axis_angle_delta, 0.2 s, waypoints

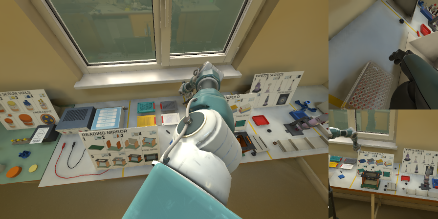R 195 -700 52, 0 0 -100, -80 -61 0, 96, tips 15 -32 110, 21 125 110, 4 126 111, -12 127 108, -30 121 89. Base. Head -58 55. Camera 90 -69 811, 30 -48 -82, -85 -53 0

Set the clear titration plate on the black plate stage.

position: -0.4 -0.5 -0.9; thumb: 0.0 0.0 0.0; index: 0.0 0.0 0.0; middle: 0.0 0.0 -0.1; ring: 0.0 0.0 0.0; little: 0.0 0.2 -0.1
base: 0.0 0.0 0.0
